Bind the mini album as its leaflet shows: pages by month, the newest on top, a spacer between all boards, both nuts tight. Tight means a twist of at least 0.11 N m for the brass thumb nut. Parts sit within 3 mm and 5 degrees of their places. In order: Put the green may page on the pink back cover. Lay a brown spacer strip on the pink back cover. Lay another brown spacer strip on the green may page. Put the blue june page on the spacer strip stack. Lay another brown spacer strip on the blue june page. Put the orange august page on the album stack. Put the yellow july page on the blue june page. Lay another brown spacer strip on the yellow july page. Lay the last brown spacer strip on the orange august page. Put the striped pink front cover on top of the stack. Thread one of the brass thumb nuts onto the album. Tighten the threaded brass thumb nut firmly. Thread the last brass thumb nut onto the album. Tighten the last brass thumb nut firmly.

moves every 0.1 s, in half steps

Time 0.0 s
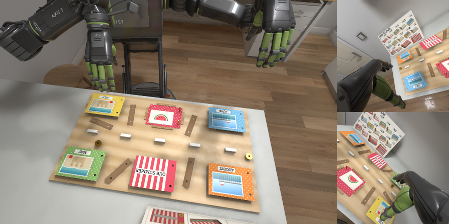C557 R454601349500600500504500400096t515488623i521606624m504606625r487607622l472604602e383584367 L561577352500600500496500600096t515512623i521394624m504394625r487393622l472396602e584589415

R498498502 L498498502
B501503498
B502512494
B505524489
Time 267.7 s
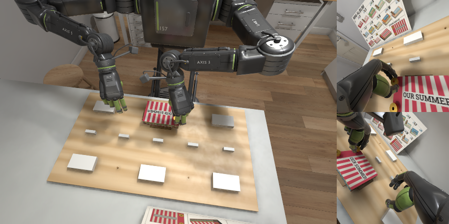C557 R454634344500600500525500403036t515521625i524572626m506572625r490540566l479539559e383576407 L508642334501600499465501594017t515470624i524439625m506437626r490457556l478458551e573578347

hold
Lt501492498m500506498
hold
hold
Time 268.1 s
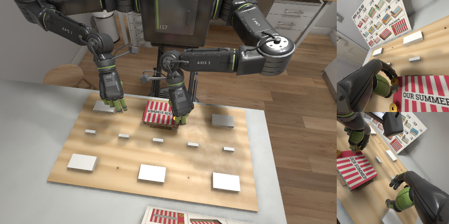C557 R454634344500600500525500403036t515521625i524572626m506572625r490540566l479539559e383576406 L508643333501600499465501594017t515470624i524439625m506437625r490457556l478458551e573578347

hold
hold
L502504502
L502508502
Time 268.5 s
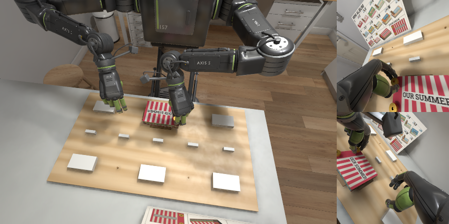C557 R454634344500600500525500403036t515521625i524572626m506572625r490540566l479539559e383576406 L508643333501600499465501594017t515471624i524439625m506438625r490457556l478458551e573578347

L502510502
L502498502t501491497
hold
hold
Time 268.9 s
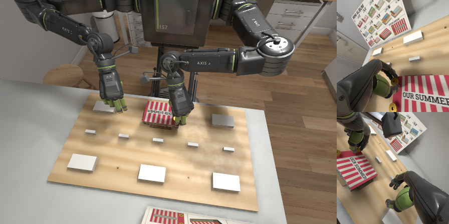C557 R454634344500600500525500403036t515521625i524572626m506572625r490540566l479539559e383576406 L508643333501600499465501594017t516470624i524439625m506438625r490457556l478458551e573578347

Lt500491498
hold
hold
L502498500t500492498m500505498
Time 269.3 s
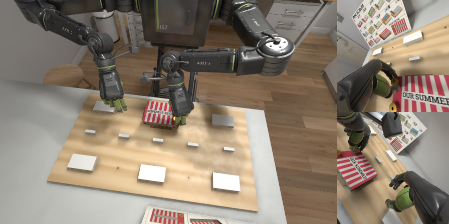C557 R454634344500600500525500403036t515521625i524572626m506572625r490540566l479539559e383576406 L508643333501600499465501594017t516470624i524439625m506438625r490457556l478458551e573578347

hold
L502498498i500502499
L502502500
L502508502
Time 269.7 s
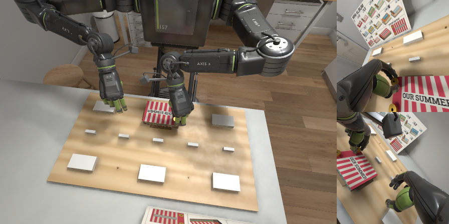C557 R454634344500600500525500403036t515521625i524572626m506572625r490540566l479539559e383576406 L508644333501600499465501594017t516471624i524439625m506438625r490457556l478458551e573579347

L502508502
L502498502
Lt500491498i499503500
hold
hold
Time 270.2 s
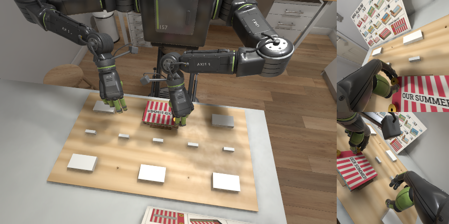C557 R454634344500600500525500403036t515521625i524572626m506572625r490540566l479539559e383576406 L508644333501600499465501594017t516470624i524439626m506437625r490457556l478458551e573579347

hold
hold
L502498502500508500500
L502498502500544500500
L502498502500582502500t499493498e576484516
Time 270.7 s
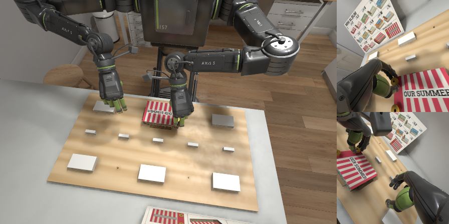C557 R454634344500600500525500403036t515521625i524572626m506572625r490540566l479539559e383576406 L508644333501600499488501599017t516470624i524439626m506437625r490457556l478458551e577578347

L502498502500598502500
L502496504500600502500t499491498e592484531
L502496502500598502500t499490497m500506497
L502496502500592502500t499489497i499504498m500507497e559482528
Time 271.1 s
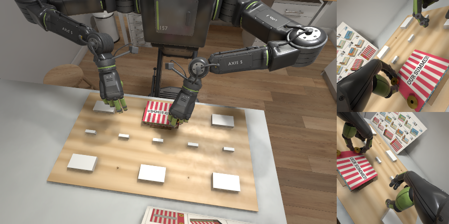C557 R455634344500600500525500403036t515521625i524572626m506572625r490540566l479539559e383576406 L508644333501600500558499581017t516470624i524439626m506437625r490457556l478458551e595575353

L502496502498584502500
L500496500498576504500
L500496500500566504500e503464508
L500494498498556502500
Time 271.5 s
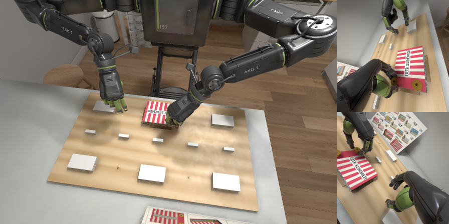C557 R455634344500600500525500403036t515521625i524572626m506572625r490540566l479539559e383575406 L508644333501600500592499539017t516470624i523439625m507437625r490457556l478458551e601569357

L500494498498548502500
L500496498498530502500
hold
L500496500500502500500
